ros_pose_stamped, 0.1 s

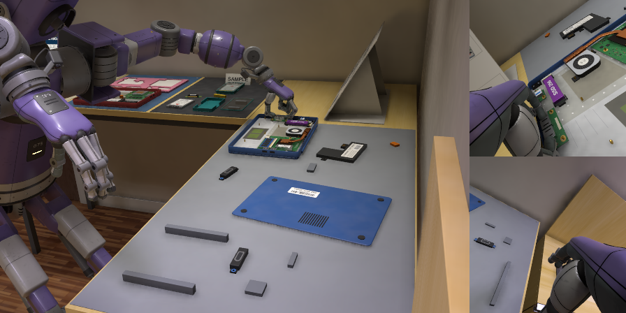R 514 -215 219, 0 0 -100, 100 0 0, 96, tips 15 -12 123, 21 106 124, 4 106 125, -13 107 122. L 349 685 11, -3 -3 -100, -97 -24 4, 18, tips 17 -24 107, 17 -68 108, 6 -45 63, -10 -43 56. Base. Camera 1077 -596 514, -54 75 -39, 82 57 -5
right_pose: {position: {x: 0.5137, y: -0.2154, z: 0.2194}, orientation: {x: 0.707, y: 0.707, z: 0.000, w: 0.000}}
right_gripper: {position: 0.0960}
right_thumb: {thumb_x: 0.0149, thumb_y: -0.0120, thumb_z: 0.1231}
right_index: {index_x: 0.0211, index_y: 0.1057, index_z: 0.1242}
right_middle: {middle_x: 0.0039, middle_y: 0.1063, middle_z: 0.1253}
right_ring: {ring_x: -0.0125, ring_y: 0.1067, ring_z: 0.1216}
left_pose: {position: {x: 0.3495, y: 0.6849, z: 0.0108}, orientation: {x: 0.788, y: -0.615, z: -0.004, w: 0.021}}
left_gripper: {position: 0.0175}
left_thumb: {thumb_x: 0.0172, thumb_y: -0.0240, thumb_z: 0.1065}
left_index: {index_x: 0.0170, index_y: -0.0685, index_z: 0.1080}
left_middle: {middle_x: 0.0063, middle_y: -0.0447, middle_z: 0.0630}
left_ring: {ring_x: -0.0100, ring_y: -0.0427, ring_z: 0.0558}
base: {forward: 0.0000, left: 0.0000, turn_left: 0.000}

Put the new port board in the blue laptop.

right_pose: {position: {x: 0.5138, y: -0.2154, z: 0.2195}, orientation: {x: 0.707, y: 0.707, z: 0.000, w: 0.000}}
left_pose: {position: {x: 0.3494, y: 0.6849, z: 0.0099}, orientation: {x: 0.789, y: -0.615, z: -0.004, w: 0.022}}
left_gripper: {position: 0.0022}
left_thumb: {thumb_x: 0.0172, thumb_y: -0.0291, thumb_z: 0.1045}
left_index: {index_x: 0.0185, index_y: -0.0620, index_z: 0.1061}
left_middle: {middle_x: 0.0063, middle_y: -0.0447, middle_z: 0.0629}
left_ring: {ring_x: -0.0099, ring_y: -0.0427, ring_z: 0.0558}
